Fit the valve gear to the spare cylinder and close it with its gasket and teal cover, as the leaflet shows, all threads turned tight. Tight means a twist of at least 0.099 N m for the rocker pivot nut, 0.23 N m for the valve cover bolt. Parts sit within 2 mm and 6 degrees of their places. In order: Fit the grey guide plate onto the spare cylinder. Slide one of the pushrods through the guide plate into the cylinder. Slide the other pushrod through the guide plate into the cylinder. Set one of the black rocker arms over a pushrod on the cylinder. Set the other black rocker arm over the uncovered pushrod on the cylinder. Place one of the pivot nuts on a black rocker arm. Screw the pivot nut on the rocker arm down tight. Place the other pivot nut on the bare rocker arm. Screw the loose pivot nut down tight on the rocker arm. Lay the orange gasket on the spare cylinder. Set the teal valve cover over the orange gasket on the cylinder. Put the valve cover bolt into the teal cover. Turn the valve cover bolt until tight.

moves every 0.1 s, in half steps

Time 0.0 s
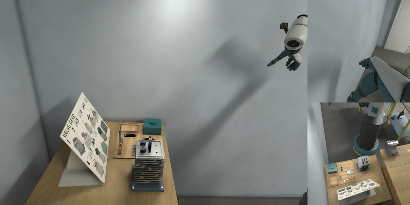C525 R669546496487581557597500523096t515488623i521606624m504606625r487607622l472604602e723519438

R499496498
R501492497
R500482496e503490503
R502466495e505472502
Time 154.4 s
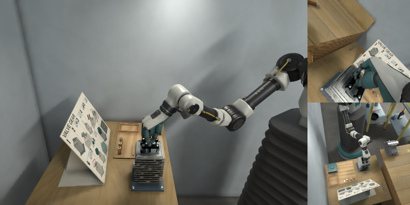C525 R508617408499600501405499468000t507538625i524554626m507545570r490541562l478541555e600600441

hold
Ri497492497
Rt509510497
Rt509511496i496490496
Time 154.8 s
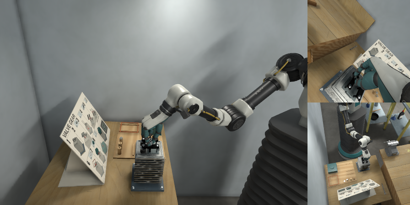C525 R508616408499600501405499468000t511536625i522556626m507545570r490541562l478541555e600600441

hold
Rt508513495i497489495
Ri498488495
hold
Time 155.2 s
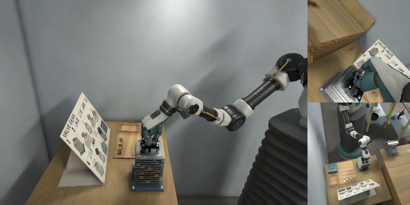C525 R508617408499600501405499468002t515535625i517558626m507545570r490541562l478541555e600600441

Rt501500500i498500500
Rt501497500i499503500
Rt500496500i499504500
Rt498497499i502503499
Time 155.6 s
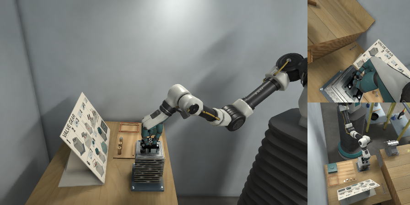C525 R508617408499600501405499468007t516531625i515562626m507545570r490541562l478541555e600600441

Rt492500500i506500500
Rt489503500i510497500
Rt489506500i510495500
Rt495507499i505494499
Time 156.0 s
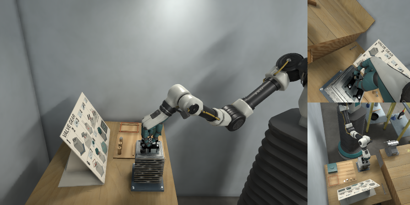C525 R508617408499600501405499468003t504533625i527558626m507545570r490541562l478541555e600600441

Rt503510499i499491498
Rt508513498i494488497
Rt509513498i495488497
Rt510508499i496492498
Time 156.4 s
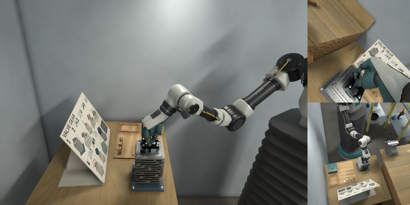C525 R508616408499600501405499468000t507537625i524554626m507545570r490541562l478541555e600600441

Rt510509498
Ri496492496
Rt509511496i496491495
Rt509512496i496490495
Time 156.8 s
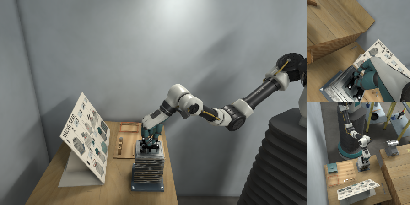C525 R508616408499600501405499468001t511535625i521557626m507545570r490541562l478541555e600600441

Rt509513495
R503498501i498488496
hold
hold
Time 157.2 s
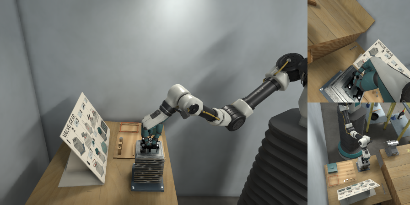C525 R508617408499600501405499468002t516535625i517558626m507545570r490541562l478541555e600600441

Rt500498499i498502499
Rt500495499i498504499
Rt499496500i500504500
Rt494498500i504502500
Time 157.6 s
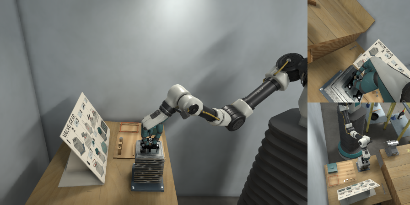C525 R508617408499600501405499468008t516530624i516562626m507545570r490541562l478541555e600600441

Rt490502500i509498500
Rt488506500i510495500
Rt492507500i507494500
Rt500508500i501493499
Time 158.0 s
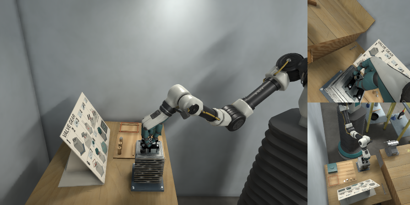C525 R508617408499600501405499468002t504534625i527557626m507545570r490541562l478541555e600600441

Rt506512498i496490497
Rt509514497i494488496
Rt510509498i496492497
hold
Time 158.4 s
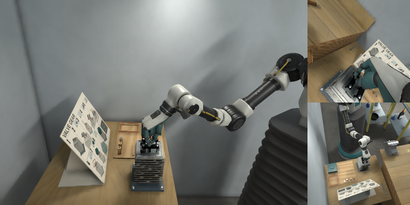C525 R508617408499600501405499468000t508536625i523555626m507545570r490541562l478541555e600600441

Ri497492497
Rt509510497
Rt508511496i496490496
Rt508512495
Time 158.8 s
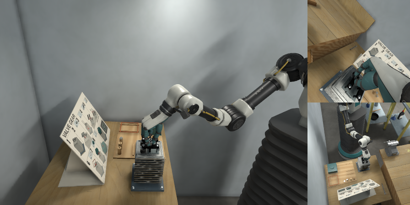C525 R508617408499600501405499468001t512535625i520557626m507545570r490541562l478541555e600600441

Rt508513495i497488495
hold
hold
Rt500500499i499501500
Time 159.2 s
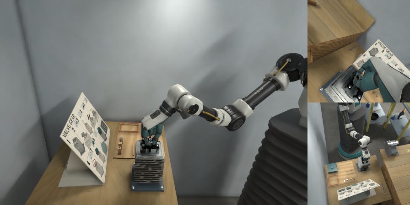C525 R508617408499600501405499468002t517534625i516558626m507545570r490541562l478541555e600600441

Rt499497500i499504500
Rt499496500i499504500
Rt496498500i503502500
Rt491500500i507500500
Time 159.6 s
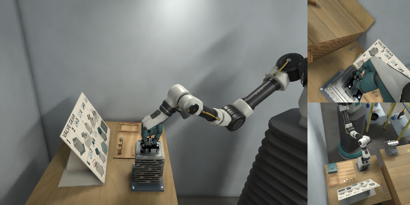C525 R508617408499600501405499468008t514531625i517562626m507545570r490541562l478541555e600600441

Rt488504500i510496500
Rt490506500i509495500
Rt497507499i504493499
Rt504511499i498491498
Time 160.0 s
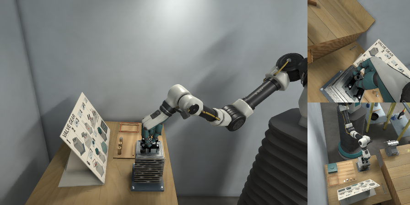C525 R508617408499600501405499468001t505534625i527555626m507545570r490541562l478541555e600600441

Rt509514497i495488496
Rt510510498i495491497
hold
Ri496492497
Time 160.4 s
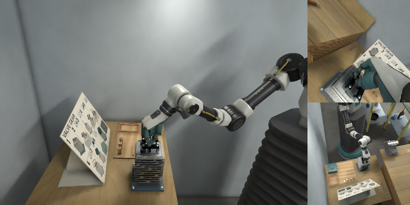C525 R508617408499600501405499468000t509536625i524555626m507545570r490541562l478541555e600600441

Rt509510497i496491496
hold
Rt509512496i497490496
Rt508513495i497489495
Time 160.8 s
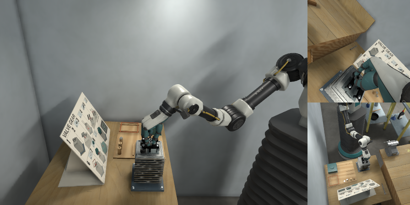C525 R508617408499600501405499468001t512535625i520557626m507545570r490541562l478541555e600600441

hold
hold
Rt501500499i498500500
Rt501498499i499503500
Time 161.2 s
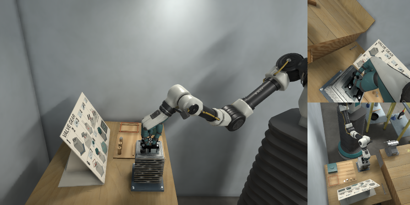C525 R508617408499600501405499468004t515533625i516559626m507545570r490541562l478541555e600600441

Rt501496500i499504500
R504496499t499497500i501503500
Rt493499500i505501500
Rt489503500i509498500
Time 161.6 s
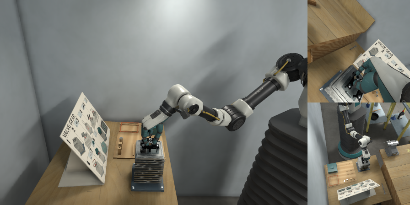C525 R508617408499600501405499468008t512531624i519562626m507545570r490541562l478541555e600600441

Rt489506500i510495500
Rt494507500i506494500
Rt502509499i500492498
Rt507512498i495488497
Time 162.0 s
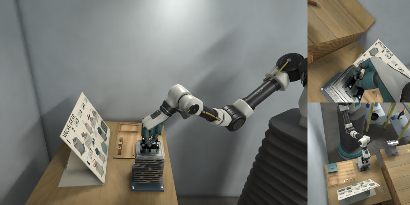C525 R508617408499600501405499468000t506537625i526554625m507545570r490541562l478541555e600600441

Rt509514497i495488496
Rt510508499i496492498
Rt510509498
Ri496492496
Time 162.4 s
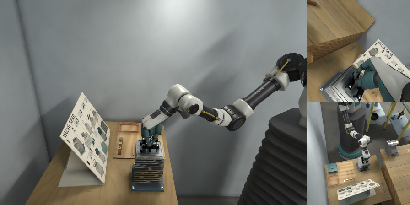C525 R508617408499600501405499468000t509536625i523555626m507545570r490541562l478541555e600600441

Rt509511497
Rt508512496i496490495
Rt508513495
Ri497488496
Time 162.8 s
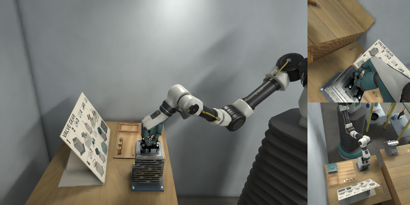C525 R508617408499600501405499468001t513535625i519558626m507545570r490541562l478541555e600600441

Rt507514495
hold
Rt501499499i499501499
Rt500496499i499504499
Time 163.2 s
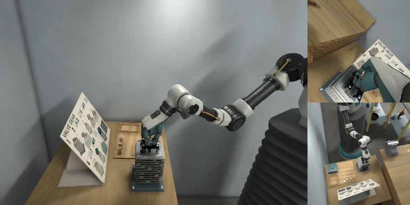C525 R508617408499600501405499468004t517533625i516560626m507545570r490541562l478541555e600600441

Rt499496499
Rt495498500i503502500
Rt490501500i508499500
Rt488505500i511496500
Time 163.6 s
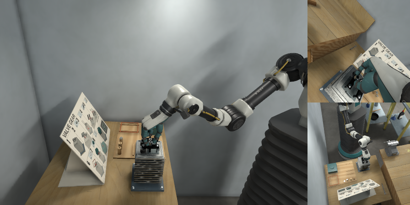C525 R508617408499600501405499468007t509531624i521561626m507545570r490541562l478541555e600600441

Rt491507500i508494500
Rt498508500i502493499
Rt505511499i496490498
Rt509514498i494488497
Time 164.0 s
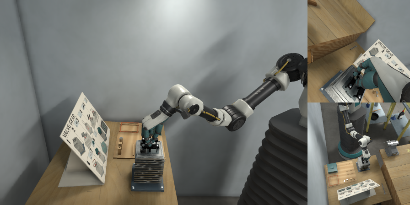C525 R508617408499600501405499468000t506537625i525554625m507545570r490541562l478541555e600600441

Rt510509499i496492498
Rt510508498
Ri497492496
Rt509510497
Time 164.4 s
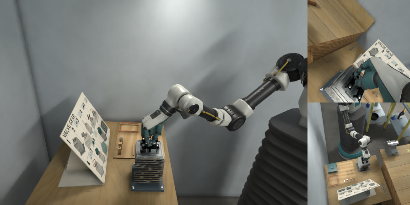C525 R508617408499600500405499468000t510536626i522556626m507545570r490541562l478541555e600600441

Rt508511496i496490496
Rt508512496
Rt508513495i497489495
hold
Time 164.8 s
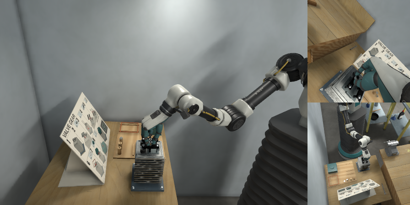C525 R508617408499600501405499468002t514535625i517558626m507545570r490541562l478541555e600600441

Rt506514495
Rt501500499i499500500
Rt500497499i499503500
Rt499496500i499504500
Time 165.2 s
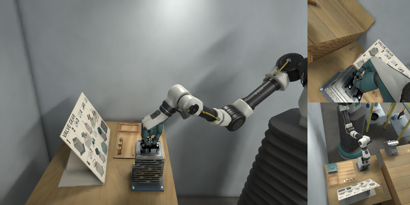C525 R508617408499600501405499468005t516532624i515561626m507545570r490541562l478541555e600600441

Rt497497500i502503500
Rt492500500i506500500
Rt489503500i510497500
Rt489506500i510495500
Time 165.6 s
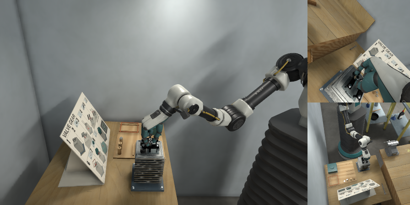C525 R508617408499600501405499468005t507532625i524560626m507545570r490541562l478541555e600600441

Rt495507500i505494500
Rt503510499i499491498
Rt508513498i494488497
Rt509513497i495488496
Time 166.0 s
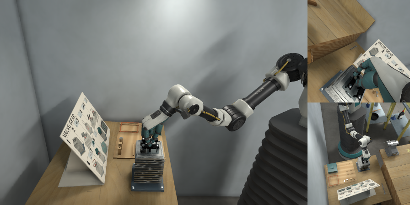C525 R508617408499600501405499468000t507538625i524554626m507545570r490541562l478541555e600600441

Rt509508498i496492497
Rt510508498
Rt510509497i496492496
Rt509511497
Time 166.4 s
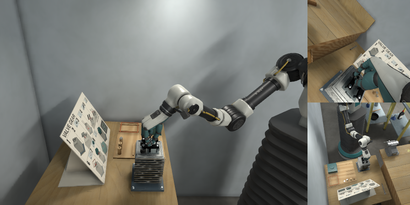C525 R508617408499600501405499468000t510535625i522556626m507545570r490541562l478541555e600600441

Rt509512496i497490496
Ri497489496
Rt508513495
hold
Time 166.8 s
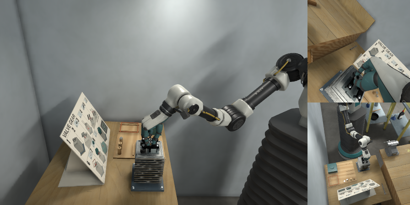C525 R508617408499600501405499468002t515534625i518558626m507545570r490541562l478541555e600600441

hold
Rt501498500i498502500
Rt500496500i498505500
Rt499496499i499504499
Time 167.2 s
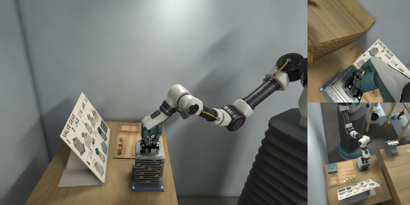C525 R508617408499600501405499468006t516532625i516561626m507545570r490541562l478541555e600600441

Rt494498499i504502499
Rt490502500i509498500
Rt489505500i511495500
Rt493507500i507494500
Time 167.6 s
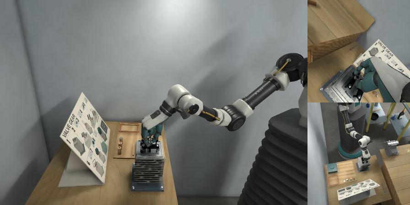C525 R508617408499600501405499468003t505533625i526559626m507545570r490541562l478541555e600600441

Rt500508500i501493499
Rt506512499i496490498
Rt509514497i494488496
Rt510509498i496492497
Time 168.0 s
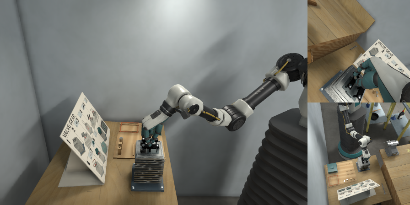C525 R508617408499600501405499468000t507538625i524554626m507545570r490541562l478541555e600600441

Ri496492497
hold
Rt509510497i496491496
Rt509511496
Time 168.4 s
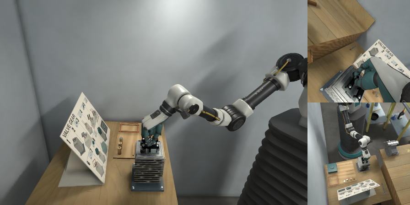C525 R508617408499600501405499468001t511535625i521557626m507545570r490541562l478541555e600600441

Rt509512495i497489495
R503498501t508513495i498488495
hold
hold
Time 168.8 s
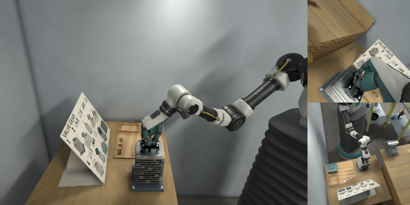C525 R508617408499600501405499468002t516534625i517558626m507545570r490541562l478541555e600600441

Rt500500499i498501500
Rt500497500i498504500
Rt500496500i499504500
R504496499t496498500i502503500
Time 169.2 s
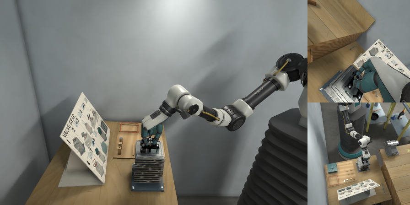C525 R508617408499600501405499468007t516531625i516562626m507545570r490541562l478541555e600600441

Rt491500500i507500500
Rt488504500i510496500
Rt490506500i509494500
Rt497507499i503493499
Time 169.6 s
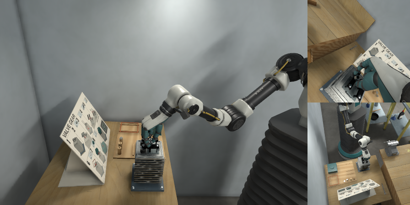C525 R508617408499600501405499468003t504533625i527558626m507545570r490541562l478541555e600600441

Rt505510499i498491498
Rt509514497i495488496
Rt510510499i495491498
Ri496492497
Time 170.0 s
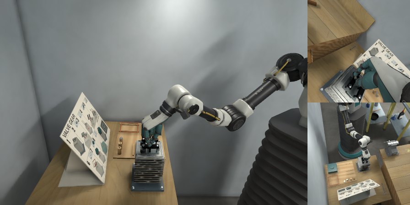C525 R508617408499600500405499468000t508537625i524555626m507545570r490541562l478541555e600600441

Rt509509498
Rt509510497i497491496
Rt509511496i496491496
Ri496490495
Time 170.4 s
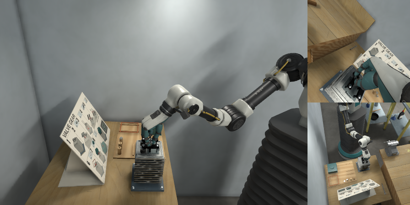C525 R508617408499600501405499468001t512535625i520557626m507545570r490541562l478541555e600600441

Rt508513495i497489495
hold
Rt506514495
Rt501500499i498500500
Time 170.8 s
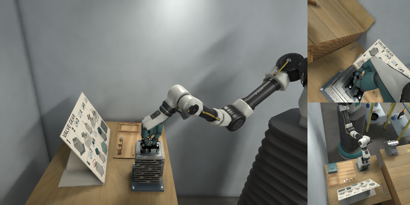C525 R508617408499600501405499468002t516535625i517559626m507545570r490541562l478541555e600600441

Rt500498500i498502500
Rt500496500i498504500
Rt498497500i501503500
Rt494499500i506501500
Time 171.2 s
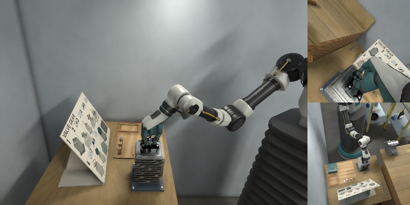C525 R508617408499600501405499468008t515531625i516562626m507545570r490541562l478541555e600600441

Rt490503500i510498500
Rt489506500i510495500
Rt494507499i506494499
Rt501509499i499492498
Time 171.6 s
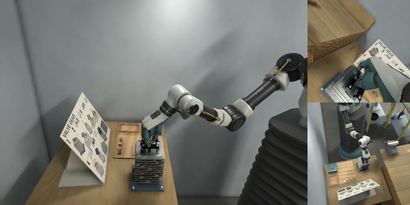C525 R508617408499600501405499468001t505535625i527557626m507545570r490541562l478541555e600600441

Rt507512498i495489497
Rt509513497i495488496
Rt509509499i496492498
Rt510508498
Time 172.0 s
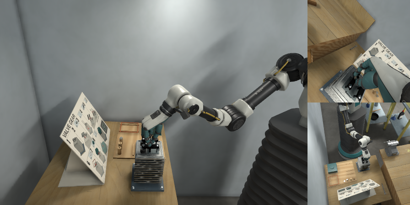C525 R508617408499600501405499468000t508537625i524555626m507545570r490541562l478541555e600600441

Rt509509498i496492497
Rt509511497
Rt508512496i496490495
Rt509513495i497489495
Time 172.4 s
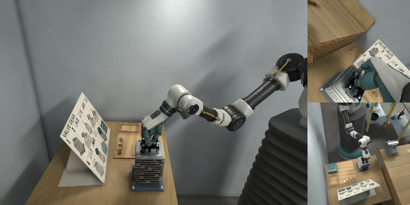C525 R508617408499600501405499468001t512535625i519557626m507545570r490541562l478541555e600600441

Ri497488495
hold
hold
Rt500499499i500501500
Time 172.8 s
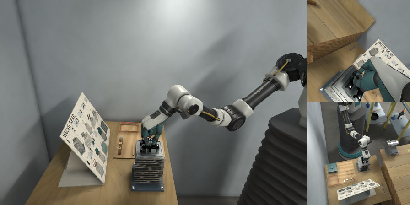C525 R508617408499600501405499468002t517534625i516558626m507545570r490541562l478541555e600600441

Rt499496499i499504500
Ri500504500
Rt495498500i504502500
Rt490501500i508499500
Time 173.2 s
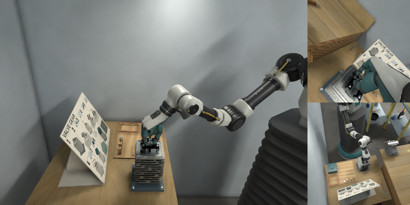C525 R508617408499600501405499468008t513531624i518562626m507545570r490541562l478541555e600600441

Rt488505500i510496500
Rt492507500i508494500
Rt499508500i503493499
Rt505511499i497490498
